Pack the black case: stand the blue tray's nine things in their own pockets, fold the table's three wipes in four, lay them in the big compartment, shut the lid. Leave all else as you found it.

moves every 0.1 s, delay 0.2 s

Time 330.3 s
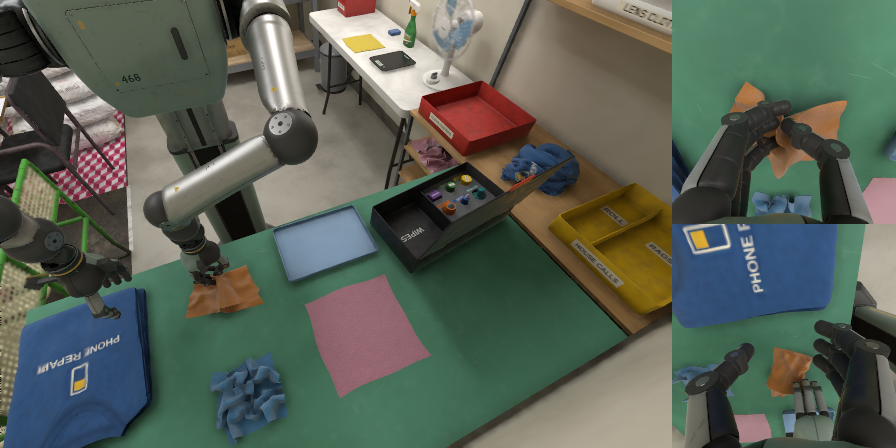C553 R374666326500600500464500593070t500455645i523542647m500542647r477542647e308564331 L416692352499600498593502537000t500505642i523499644m500487646r477496645e480589371

Lt500514502i500483503m500492500r500485502
Lt500524503i500478503m500484501r500480502
Lt500525502i500475501m500482500r500476501
Lt500519501m500487500
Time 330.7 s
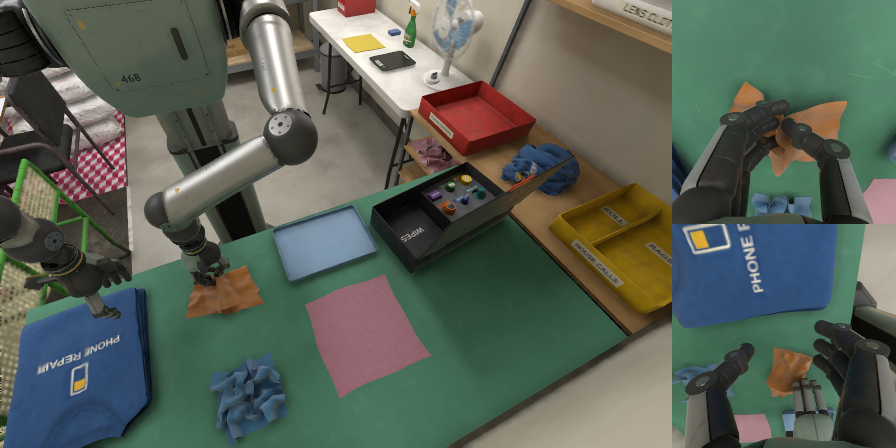C553 R374666326500600500464500593070t500455645i523542647m500542647r477542647e308564331 L416693352499600498593501537003t500507642i523494645m500487646r477493645e480589371

Lm500494500
L501500499
L502500496
L504499492500499500500
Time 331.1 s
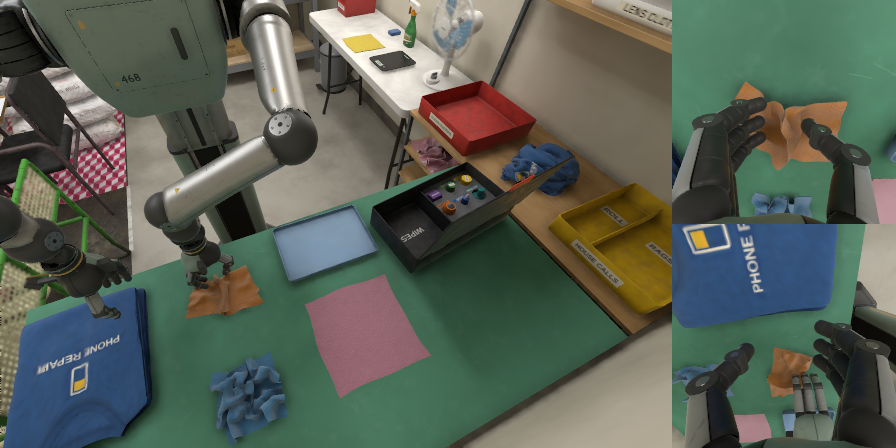C553 R374666326500600500464500593070t500455645i523542647m500542647r477542647e308564331 L416693352499600498593501537043t500530645i523471646m500470646r477470647e480589371

L505499489501499499500
L506500489
L505500489
L505502490
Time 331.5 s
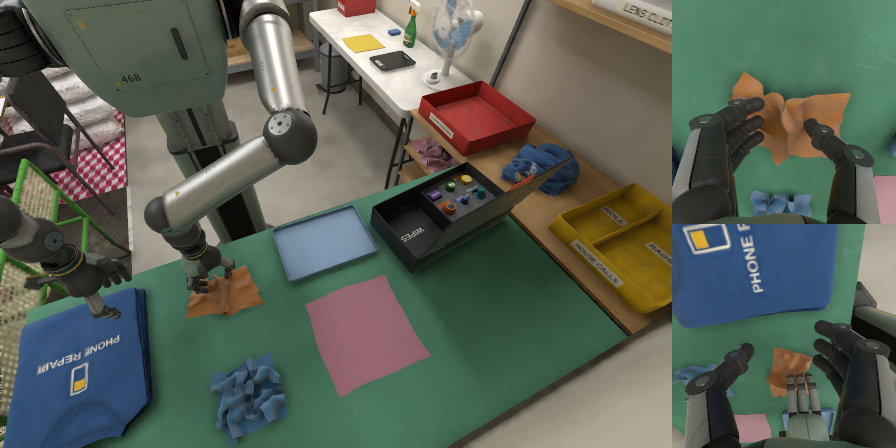C553 R374666326500600500464500593070t500455645i523542647m500542647r477542647e308564331 L418693349500600499593501538046t500533645i523469646m500469647r477469646e480589371

L504506493500500500500
L503507496
L502506498
L501503500
